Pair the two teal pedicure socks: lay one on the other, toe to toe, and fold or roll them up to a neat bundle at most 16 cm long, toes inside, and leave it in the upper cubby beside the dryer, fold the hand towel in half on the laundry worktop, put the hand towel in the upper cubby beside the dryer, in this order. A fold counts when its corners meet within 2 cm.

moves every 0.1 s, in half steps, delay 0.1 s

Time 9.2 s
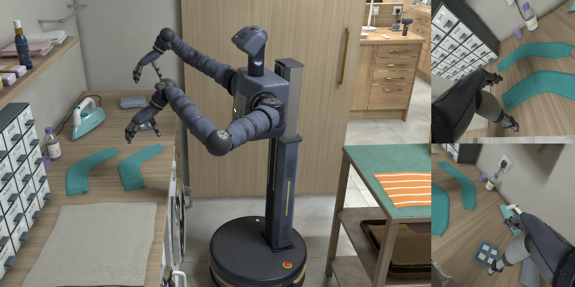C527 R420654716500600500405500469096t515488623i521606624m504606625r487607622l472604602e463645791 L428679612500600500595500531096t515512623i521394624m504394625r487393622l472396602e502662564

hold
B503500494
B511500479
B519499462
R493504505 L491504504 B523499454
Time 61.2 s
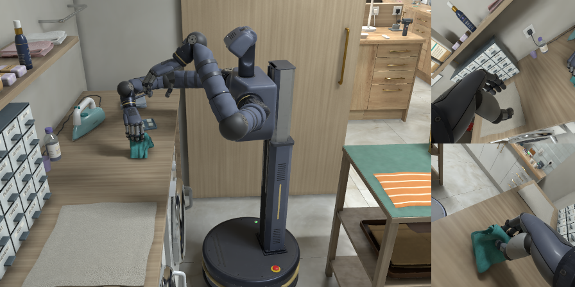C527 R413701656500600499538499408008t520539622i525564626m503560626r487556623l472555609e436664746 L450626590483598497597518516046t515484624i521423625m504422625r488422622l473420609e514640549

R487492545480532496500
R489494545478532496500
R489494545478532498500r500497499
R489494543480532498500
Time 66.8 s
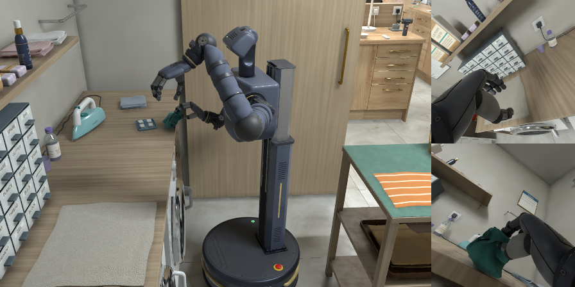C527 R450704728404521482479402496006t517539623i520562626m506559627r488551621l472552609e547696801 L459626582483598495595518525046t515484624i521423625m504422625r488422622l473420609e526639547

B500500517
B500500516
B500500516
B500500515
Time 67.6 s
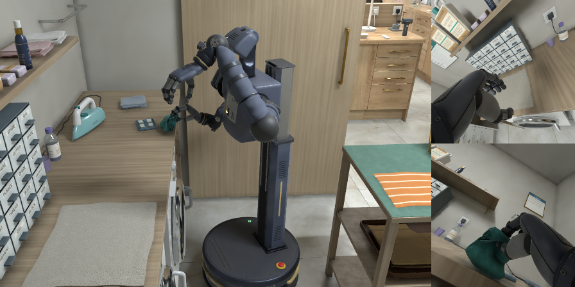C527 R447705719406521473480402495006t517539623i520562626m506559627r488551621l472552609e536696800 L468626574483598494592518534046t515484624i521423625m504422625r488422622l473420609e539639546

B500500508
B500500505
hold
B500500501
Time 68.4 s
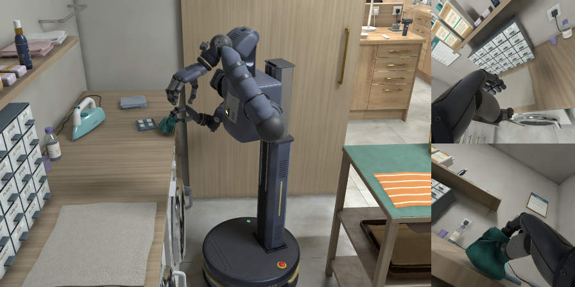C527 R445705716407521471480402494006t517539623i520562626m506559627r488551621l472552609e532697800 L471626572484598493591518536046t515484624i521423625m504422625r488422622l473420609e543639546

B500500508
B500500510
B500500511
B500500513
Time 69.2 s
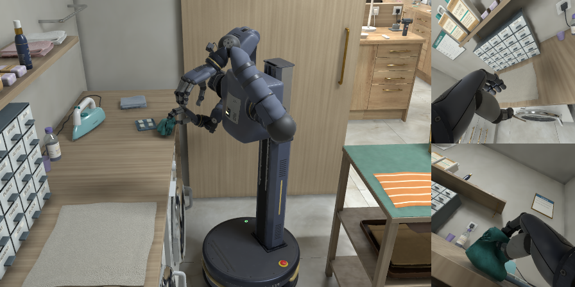C527 R443705709409521465481402493006t517539623i520562626m506559627r488551621l472552609e525697799 L479626568484598492589518543046t515484624i521423625m504422625r488422622l473420609e552639546

B500500517
B500500517
B500500517
B500500517
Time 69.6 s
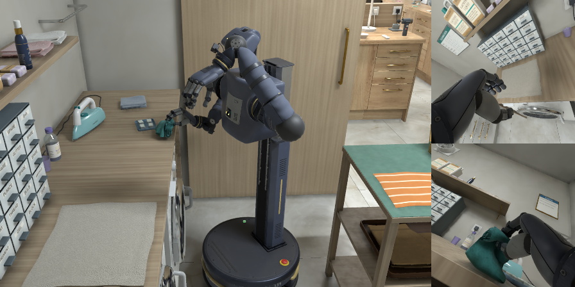C527 R442705704411521460481402492006t517539623i520562626m506559627r488551621l472552609e519697798 L485626564484598491586518547046t515484624i521423625m504422625r488422622l473420609e559639546

B500500517
B500500517
B500500516
B500500515
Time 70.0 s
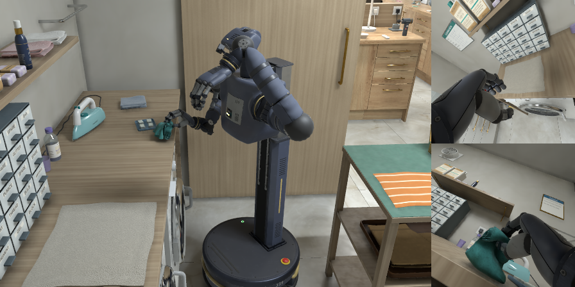C527 R441705699413521455481402491006t517539623i520562626m506559627r488551621l472552609e513697796 L491626561485598491584518552046t515484624i521423625m504422625r488422622l473420609e566639547

B500500514
B500500514
B500500512
B500500511
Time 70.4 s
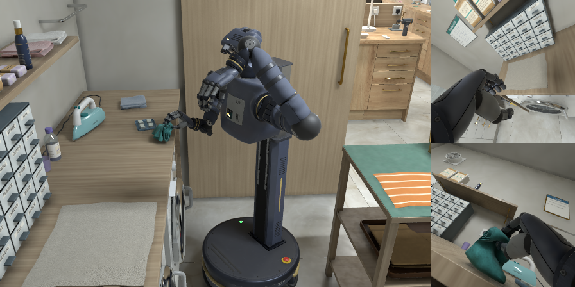C527 R441705694415521452482402490006t517539623i520562626m506559627r488550621l472552609e508697795 L497626559485598490582518555046t515484624i521423625m504422625r488422622l473420609e572639548

B500500509
B500500507
B500500505
B500500504
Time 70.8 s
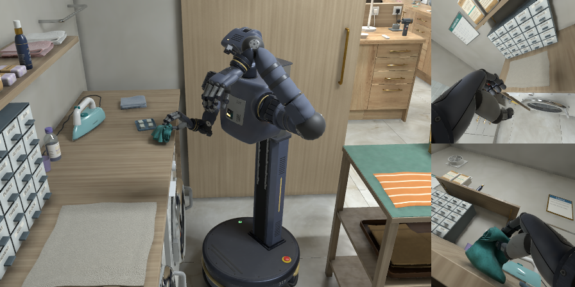C527 R440705692416521450482402490006t517539623i520562626m506559627r488550621l472552609e505697793 L500626558486598490580518557046t515484624i521423625m504422625r488422622l473420609e576639549

B500500503
B500500503
B500500509
B500500519
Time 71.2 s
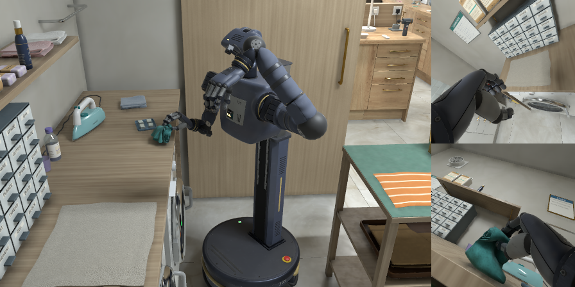C527 R440705691417521449482402489006t517539623i520562626m506559627r488550621l472552609e504697793 L501626558486598489579518558046t515484624i521423625m504422625r488422622l473420609e577639549

B500500531
L503500499 B500500541
R501500498 L504500498 B499500550
B499500558
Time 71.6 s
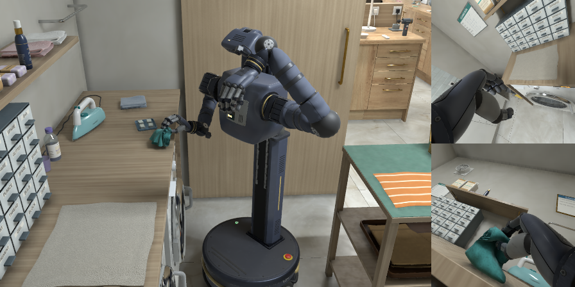C527 R440705680423521440483402488006t517539623i520562626m506559627r488550621l472552609e494697789 L515626554487598488573518566046t515484624i521423625m504422625r488422622l473420609e589639553

R501498498 B500500565
B500500571
L500500500 B500500575
R500500500 B500500577
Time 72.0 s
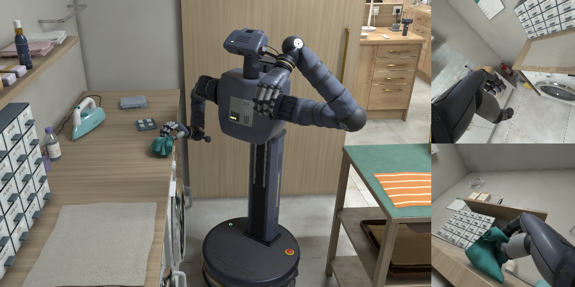C527 R444704655439521424487402484006t518539623i520561626m506558627r488550620l472552609e470697773 L546626550490598485556518581046t515484624i521423625m504422625r488422622l473420609e620640568

B500500578
L501500502 B500500578
Rr500498499 B500500576
B500500572
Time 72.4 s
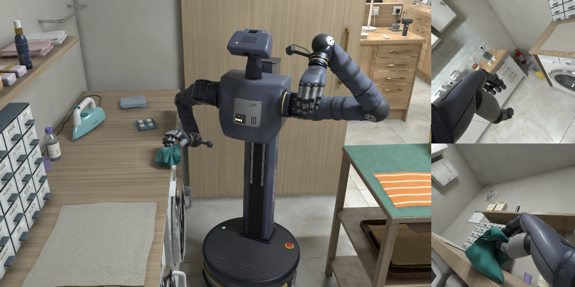C527 R452704635456521413490402482006t518539623i520561626m506558627r488550620l472552609e455697758 L574626554493598484538518591046t515484624i521423625m504422625r488422622l473420609e640640584

B500500567
B500500560
B500500552
L498500499 B500500543
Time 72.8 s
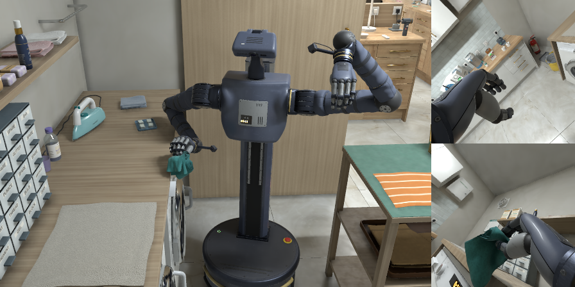C527 R464704618474521406494402480006t518539623i520561626m506558627r488549620l472552609e442697738 L599626562497598483519518597046t515484624i521423625m504422625r488422622l473420609e658640605

B500500534
R498500502 B499500523
B499500512
R498500502 L496498501 B496500503
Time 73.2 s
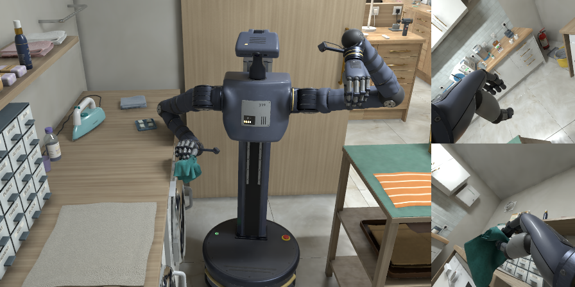C527 R470704611482521404496402480006t519539623i520561626m506558627r488549620l472552609e436697727 L610626567498598482510518598046t515484624i521423625m504422625r488422622l473420609e666640618

B486500500
B471500500
B458500501
L505494515 B449500501
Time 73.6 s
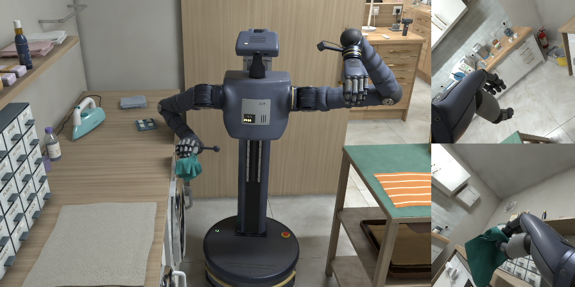C527 R471705621483521404496402479006t519539623i520561626m506558627r488549620l472552609e437697738 L610626578498599483510517598046t515484624i521423625m504422625r488422622l473420609e667639630

B444500501
B445500501
B450500500
B460500500
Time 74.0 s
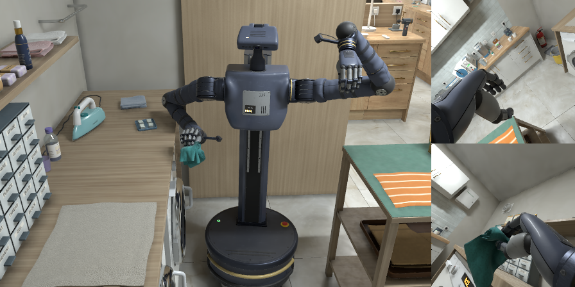C527 R473704646483520404496402480006t519539623i520561626m506558627r488549620l472552609e439697761 L613625603498598482510518598046t515484624i521423625m504422625r488422622l473420609e670639653

L499502496 B473500500
B488500500
B497500497
B501500490
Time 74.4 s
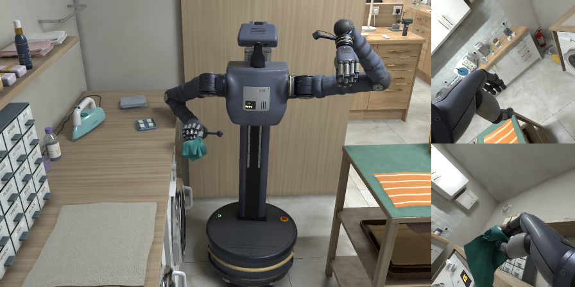C527 R474704654483520404496402480006t519539623i520561626m506558627r488549620l472552609e440697768 L614625610498598482510518598046t515484624i521423625m504422625r488422622l473420609e671639661

B501500481
B500500473
L497498505 B500500467
R498500502 B500500461
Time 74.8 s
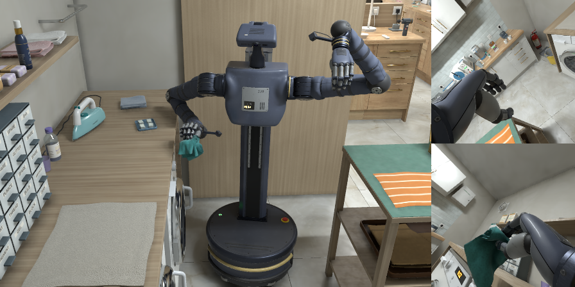C527 R470704658477521405495402480006t519539623i520561626m506558627r488549620l472552609e442697773 L606626606497598482516518597046t515484624i521423625m504422625r488422622l473420609e667639655

B500500454
L499500496 B500500448
B500500443
B500500437
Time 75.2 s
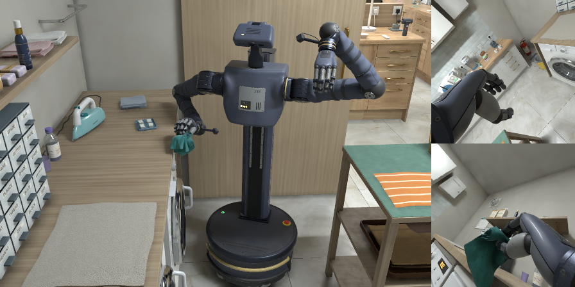C527 R461705670463521409492402481006t518539623i520561626m506558627r488549620l472552609e449696787 L588626598495598483530518594046t515484624i521423625m504422625r488422622l473420609e656639639

B500500432
L498500501 B500500429
B500500426
B500500422
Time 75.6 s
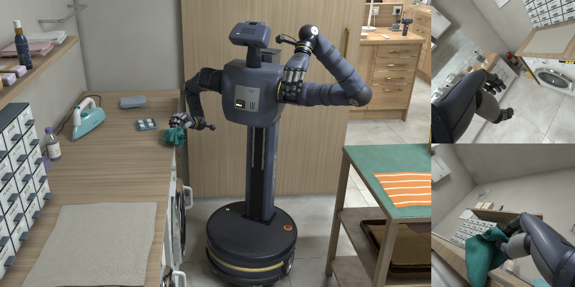C527 R451705689445521419488402483006t518539623i520561626m506558627r488549620l472552609e464696806 L560626593491598485549518586046t515484624i521423625m504422625r488422622l473420609e636639619

Rt503537479 B500500419
R498500501 B500500418
L500500500 B500500417
B500500417
